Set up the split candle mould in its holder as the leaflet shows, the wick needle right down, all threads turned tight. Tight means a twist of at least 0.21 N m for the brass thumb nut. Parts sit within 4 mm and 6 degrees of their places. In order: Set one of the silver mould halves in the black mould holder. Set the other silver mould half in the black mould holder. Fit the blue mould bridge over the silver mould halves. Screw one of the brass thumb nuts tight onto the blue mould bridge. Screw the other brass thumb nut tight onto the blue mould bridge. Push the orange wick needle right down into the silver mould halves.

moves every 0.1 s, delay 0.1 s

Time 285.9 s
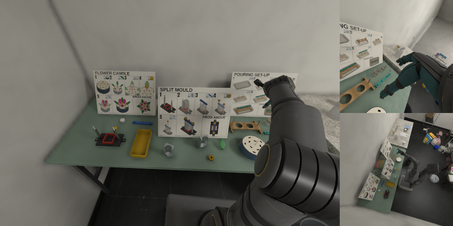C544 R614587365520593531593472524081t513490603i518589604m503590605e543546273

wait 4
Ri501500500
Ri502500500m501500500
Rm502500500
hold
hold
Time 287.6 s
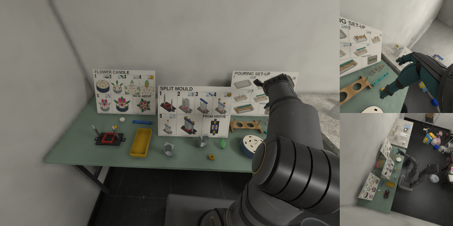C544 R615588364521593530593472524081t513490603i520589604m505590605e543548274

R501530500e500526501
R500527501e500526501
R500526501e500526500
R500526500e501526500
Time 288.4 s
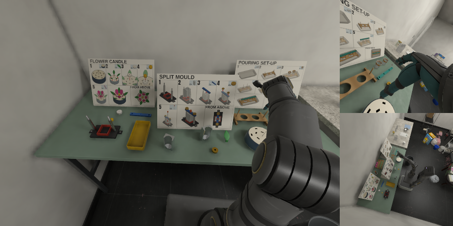C544 R615589364521593530593472524081t513490603i520589604m505590605e543548273

Re501509500
hold
R501500501
hold
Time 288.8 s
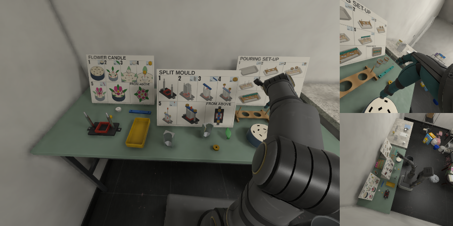C544 R615587364521593530593472523081t513490603i520589604m505590605e543546273

hold
hold
B500506501
B499517503
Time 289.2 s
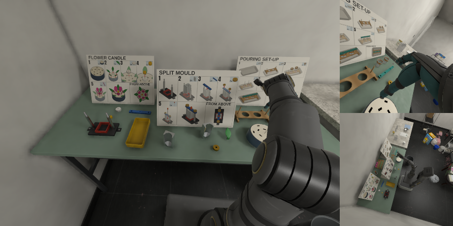C544 R615587364521593530593472523081t513490603i520589604m505590605e543547273

B497531505
R497499500 B496544507
B495554508
B495560509
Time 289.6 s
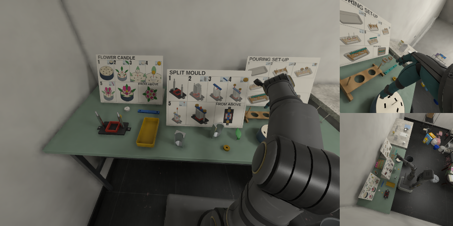C544 R615587364521593530593472524081t513490603i520589604m505590605e543547273

B495563510
B495562510
B495556509
B496547507
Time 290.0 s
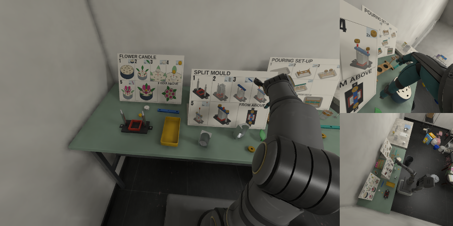C544 R615587364521593530593471524081t513490603i520589604m505590605e547546273

B497536506
B498523504
hold
hold
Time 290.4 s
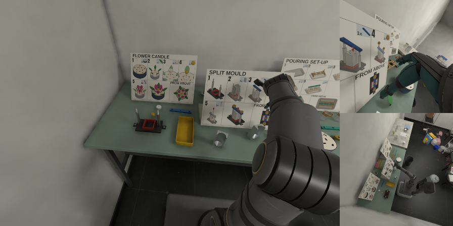C544 R615587364521593530593471523081t513490603i520589604m505590605e544546273

hold
hold
R495503497495501501500t500501500i500497501m500499500
R492507494489501502500t500504501i500492501m500495500
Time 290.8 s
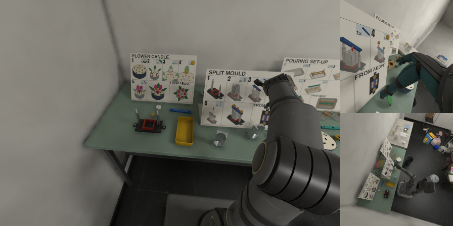C544 R615587364521594529593472524081t513490603i520589604m505590605e543547273

R487511491484502503500t500505501
R484513490481502504500t500508501i500495500m500495500
R483514489479503504500i500498500m500495500
R483514489478503504500m500495500
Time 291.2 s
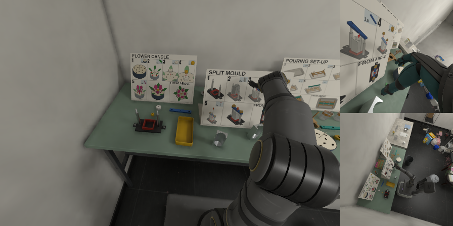C544 R610592360518598508595481526072t513498605i520581605m505583605e543547276

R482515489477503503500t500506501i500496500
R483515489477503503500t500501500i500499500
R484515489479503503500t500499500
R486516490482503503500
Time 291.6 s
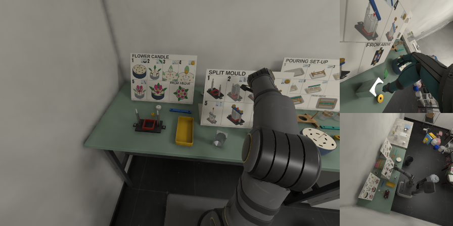C544 R603597355515597481596491527066t513500605i520579605m505580605e542549282

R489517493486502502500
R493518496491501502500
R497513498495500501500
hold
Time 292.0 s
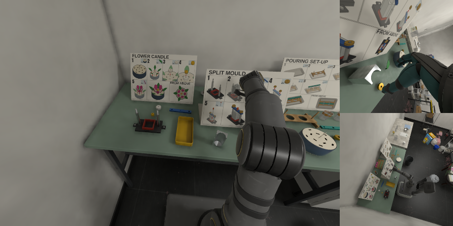C544 R600603352512594468597496526068t513499605i520579605m505580605e541550285

hold
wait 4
R492499508500498500500
R483499517500495500500
R475498523500492500500
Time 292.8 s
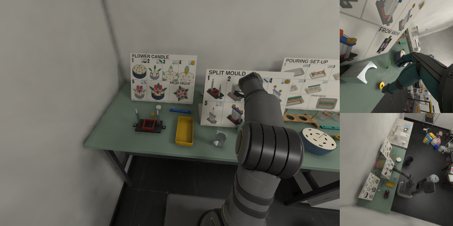C544 R599603353513594468596496527068t513499605i520579605m505580605e541551286

R474498524500492500500
R477497522500492500500
R482498518500494501500
R490499511
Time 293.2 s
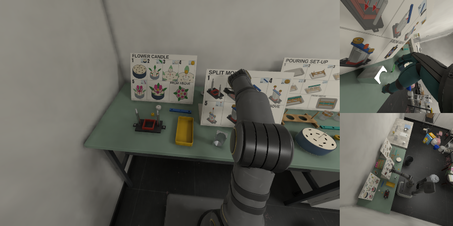C544 R591602360515594469594496535068t513499605i520579605m505580605e539552288

hold
hold
R500500500
hold
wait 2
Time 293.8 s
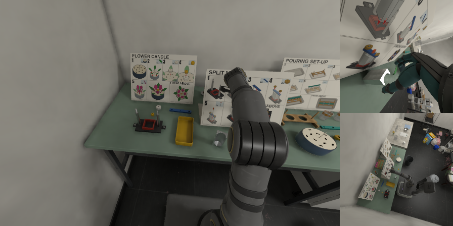C544 R588602363515594470593497538068t513499605i520579605m505580605e539552289

R502507498500499499500t500503500i500496500m500495500
R503513496
R504518495t500503500i500496500m500495500
R504519494t500503500i500496500m500495500
R504518495t500503500i500496500m500495500
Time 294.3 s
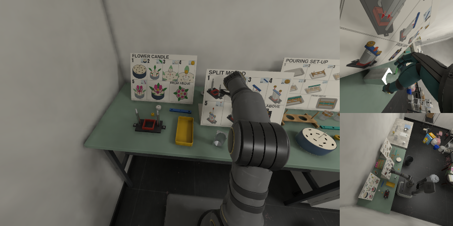C544 R589606362517594470592496539060t513502605i520575605m505575605e539552288

R503515495t500503500i500496500m500495500
R502509497t500503500i500495500m500495500
Rt500503500i500495500m500495500
Rt500503500i500501500m500495500
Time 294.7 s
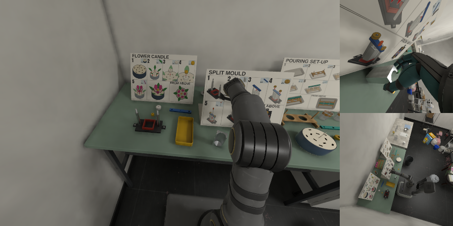C544 R590611360517594470592496539052t513505605i520570605m505569605e539551288

Rt500503500m501500500
Rt500503500m500501500
Rt500504500
hold
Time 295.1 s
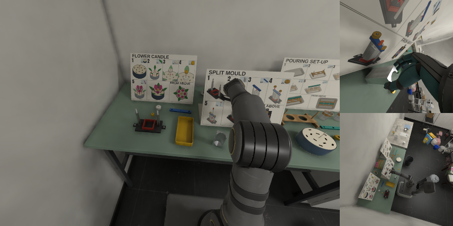C544 R590611360517594470592496539047t513510605i520572605m505568605e539551288

R501500500t500504500
Rt500504500
Rt500504500
Rt500504500
Rt500506499i500497500m500497499
Rt501518496i500491499m500490498
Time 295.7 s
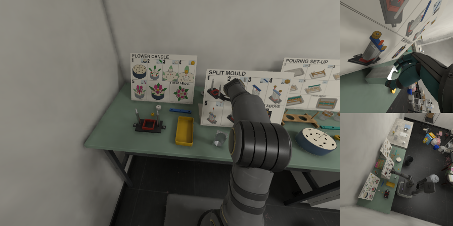C544 R590611360517594470592496539044t513513605i520572605m505568605e539551288

Rt502528491i499485498m500485496
Rt502530490i499485498m500485496
Rt503531489i499483497m499482495
Ri499483498
